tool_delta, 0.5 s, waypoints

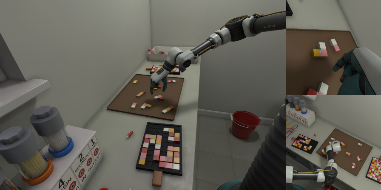R 57 457 758, -5 99 9, -94 -1 -34, 38, tips 15 10 124, 15 83 126, 7 44 74, -10 40 66, -22 39 59. Base. Camera 526, -4 53 85, 100 7 0

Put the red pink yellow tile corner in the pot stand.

R365443535504511554501t500500500i500500500m500500500r500500500l500500500
